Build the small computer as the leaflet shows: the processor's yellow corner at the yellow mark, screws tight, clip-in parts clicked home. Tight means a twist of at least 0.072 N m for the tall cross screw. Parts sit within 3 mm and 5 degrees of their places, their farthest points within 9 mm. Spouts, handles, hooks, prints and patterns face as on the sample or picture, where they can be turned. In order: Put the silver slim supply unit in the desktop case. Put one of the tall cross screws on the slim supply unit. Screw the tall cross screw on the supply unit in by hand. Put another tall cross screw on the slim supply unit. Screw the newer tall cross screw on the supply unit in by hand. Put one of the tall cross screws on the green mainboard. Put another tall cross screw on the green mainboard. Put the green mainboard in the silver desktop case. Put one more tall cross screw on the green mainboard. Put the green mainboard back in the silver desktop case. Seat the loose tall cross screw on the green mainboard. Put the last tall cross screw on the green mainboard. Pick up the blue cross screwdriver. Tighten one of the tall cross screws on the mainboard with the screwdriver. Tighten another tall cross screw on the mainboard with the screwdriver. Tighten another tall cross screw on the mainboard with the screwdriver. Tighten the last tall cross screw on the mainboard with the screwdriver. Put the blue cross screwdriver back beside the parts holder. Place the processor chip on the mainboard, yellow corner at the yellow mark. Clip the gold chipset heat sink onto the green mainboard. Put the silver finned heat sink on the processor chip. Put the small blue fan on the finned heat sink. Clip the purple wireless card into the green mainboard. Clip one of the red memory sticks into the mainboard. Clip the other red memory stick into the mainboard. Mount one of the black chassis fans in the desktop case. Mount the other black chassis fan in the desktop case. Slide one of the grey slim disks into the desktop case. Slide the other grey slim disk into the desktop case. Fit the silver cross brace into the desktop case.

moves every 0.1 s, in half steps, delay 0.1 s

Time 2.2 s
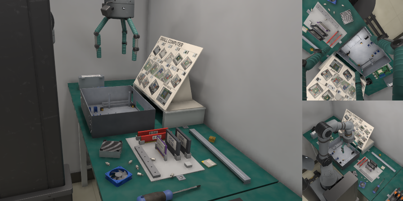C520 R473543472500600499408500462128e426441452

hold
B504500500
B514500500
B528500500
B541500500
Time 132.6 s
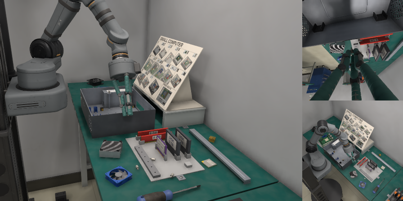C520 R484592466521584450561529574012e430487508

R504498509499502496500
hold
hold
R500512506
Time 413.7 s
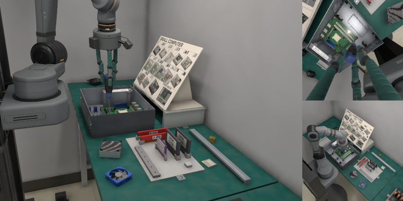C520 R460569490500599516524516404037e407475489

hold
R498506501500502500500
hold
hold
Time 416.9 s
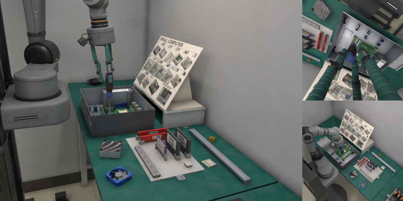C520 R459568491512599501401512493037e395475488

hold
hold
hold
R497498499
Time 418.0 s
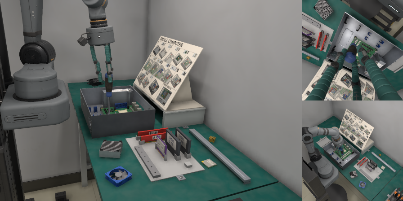C520 R458568491513599500401513491037e394475487

R503508501
R501512502500508500500
R501508502501546502500
R500506504501588504500
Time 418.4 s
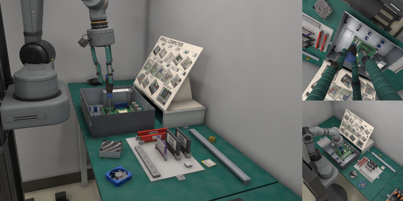C520 R459569491513599500401513493037e395475487

R500506506501608504500
R502506506501614504500
R502506506502614506500
R503506503502614506500
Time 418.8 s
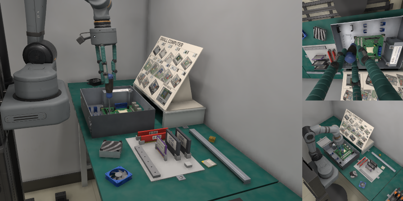C520 R459569492509599491421512560037e399475488

R503506503501614504500
R503506501501614504500
R503506501503614503500
R504506500501614504500
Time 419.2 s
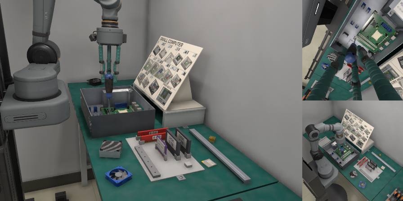C520 R460569493498599488491511599037e408476490

R504508500501616504500
R504508499501616504500
R503508497501614502500
R500506496501608502500
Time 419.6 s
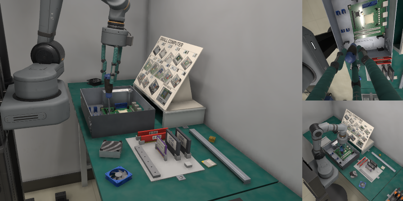C520 R461569492489599494567512573037e415476490

R501506497501584502500
R499506498501556502500
R500506500501542502500
R500506500500540500500
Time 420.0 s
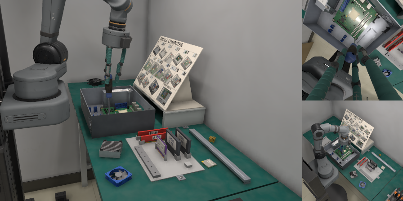C520 R462569491486599502597513521037e417476489

R500506500500538500500
R499506498501542502500
R499506498501568502500
R499506496501598502500
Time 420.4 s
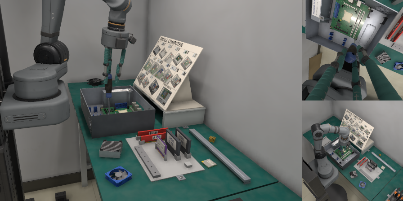C520 R462569491487599506599513492037e417476489

R498506494501612502500
R497506497500614504500
R497506499500614504500e467500498
R496506500499606503500
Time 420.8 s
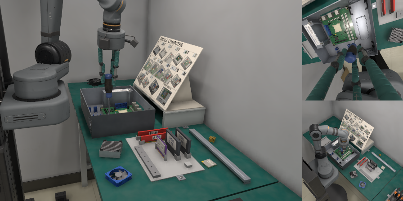C520 R461569490494599514566515426037e412475489

R496506500500568500500
hold
R504506500499504503500
hold
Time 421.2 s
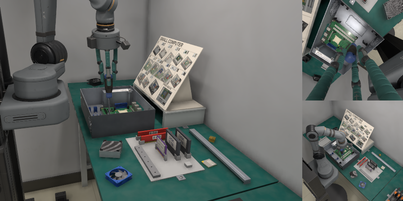C520 R460569490500599516521515403037e407475489

hold
hold
R500498500
R500492500500492500500
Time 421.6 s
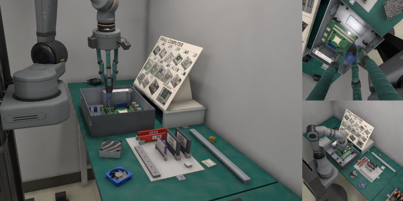C520 R460569490500599516521515403037e407475489

R503490501499454498500
R505494502499410498500
R506500504501388497500
R506502504501384497500
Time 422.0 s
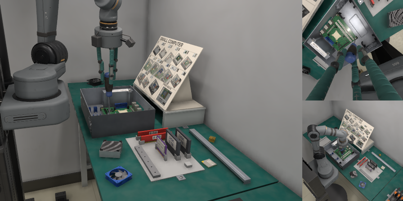C520 R461568490495599514552515416037e410475488

R501500504500386496500
R500500506500386496500
R500500506501384497500
R500500506501384497500
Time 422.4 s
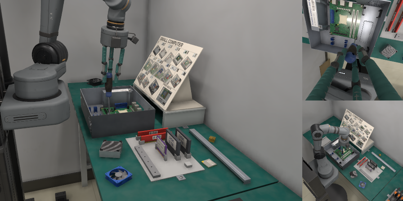C520 R462568491487599507598513484037e416476489

R499500507501386497500
R496500506501386497500
R495500504501384497500
R497500503501384497500
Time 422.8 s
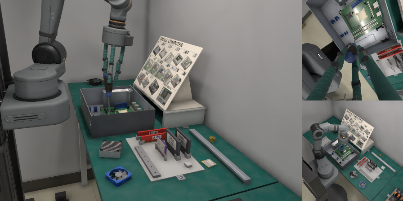C520 R461568492488599496576512564037e416476490

R494498502501384497500
R494498502501386497500
R494498500501386497500
R493500499499384498500
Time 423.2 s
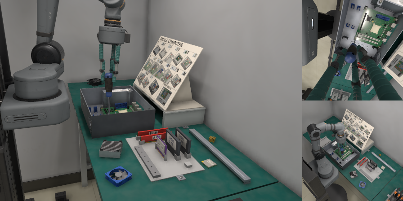C520 R460568493496599489502511599037e409475490

R495500498499384496500
R495500498499384498500
R496498495499386498500
R497498493499386498500
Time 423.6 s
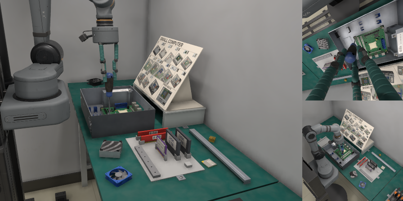C520 R459568493508599491426512566037e400475489

R499498492499384498500
R500500494499392498500e488496492
R500500496499432498500
R498500494499468498500
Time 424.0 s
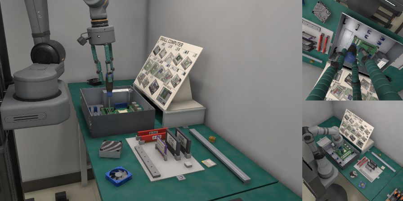C520 R459568492512599501401512493037e394475489

hold
hold
hold
hold
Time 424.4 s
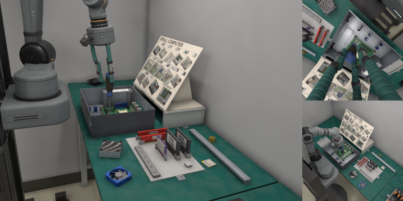C520 R459568491513599502403513479037e394475487

hold
R499502498
hold
R497506499
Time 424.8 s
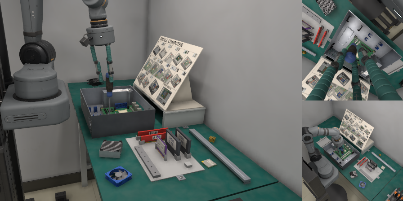C520 R459568491513599502403513479037e394475487

R500512500500508500500
R501510502498548501500
R500504504500590504500
R500504506500612504500
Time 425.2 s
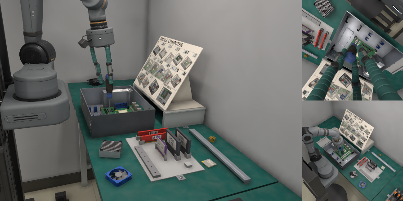C520 R459569491513599500401513494037e395475487

R502504506500618504500
R501504504501618504500
R503504501501618504500
R504504500501618504500
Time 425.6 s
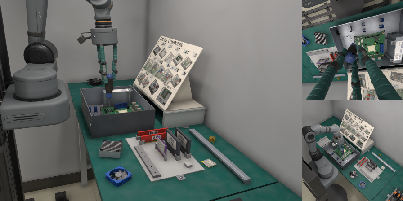C520 R459569492507599490429512569037e400475489

R504504500501618504500
R504504500500618504500
R504506499500618504500
R503506497501618504500
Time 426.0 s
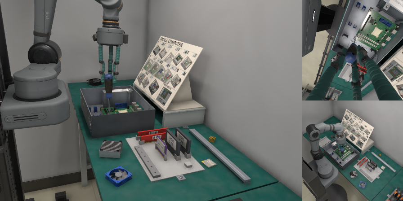C520 R460569492496599489506511599037e410476490

R503506497501618504500
R503506497500618504500
R502504495500618504500
R502504495500618504500
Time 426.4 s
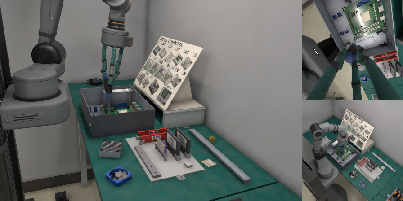C520 R461569492488599497579512560037e416476490

R500504494500618504500
R498504494499618503500
R498504494499618503500
R498504494500618504500
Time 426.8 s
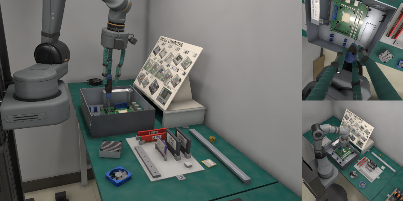C520 R461569491488599509597514478037e416476489

R498504494500618504500
R497504497498616505500e462500498
R495504498497608503500
R495504498498570501500
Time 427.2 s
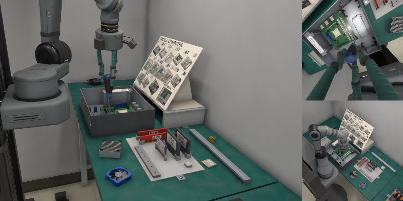C520 R461570490496599516546516413037e410475488

hold
hold
hold
R498502501498500501500
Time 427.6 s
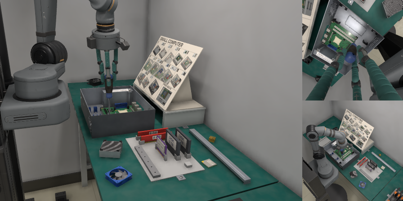C520 R460570490501599516517516403037e407475489

hold
R500496500
R499490498498494501500
R502488499499456498500
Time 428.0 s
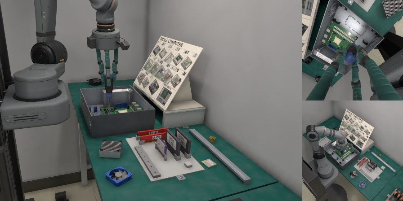C520 R460569490501599516517515403037e406475489

R505494502501412497500
R508500503501390497500
R506502504501386497500
R502500506501386497500
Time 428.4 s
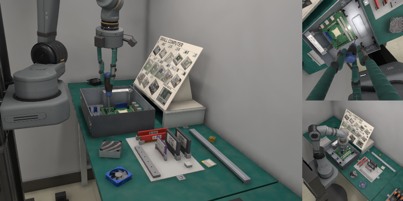C520 R461568490493599514564515425037e411475488

R502500506500386496500
R502500506500384496500
R500500504501384497500
R498500505501384497500
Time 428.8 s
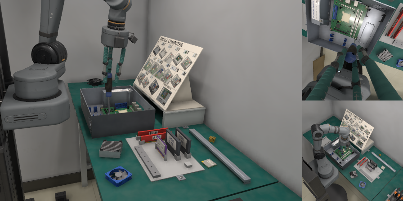C520 R462568491487599505599513499037e416476489

R496500506501386497500
R496500506501386497500
R496500506501384497500
R495498504501384497500
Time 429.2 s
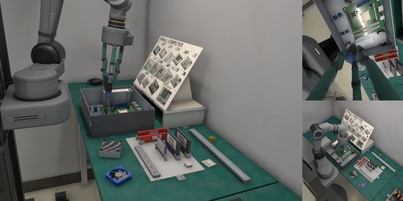C520 R461568492488599494566512575037e415476490

R494498502501386497500
R494498500501386497500
R495500498501384497500
R495500498499384498500
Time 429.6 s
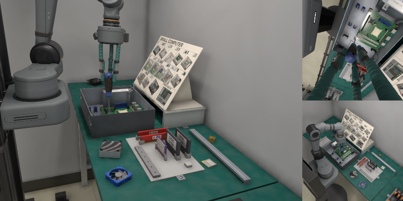C520 R460568493498599489487511599037e408475490

R495498498499386496500
R494498496500386496500
R495498493499384498500
R500500494499384498500e477498492
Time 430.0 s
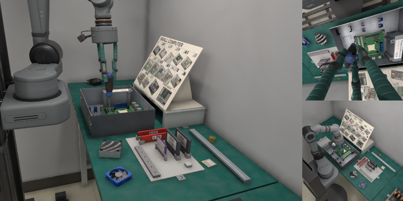C520 R459568492509599493417512555037e398475488

R502500495499390498500
R497500493499424496500
hold
R501500502498494501500
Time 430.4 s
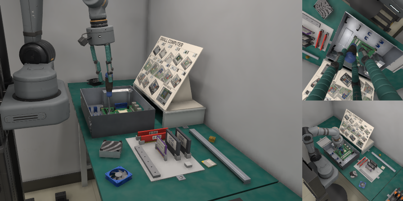C520 R459568491513599502402513486037e394475487

hold
hold
hold
R502502499
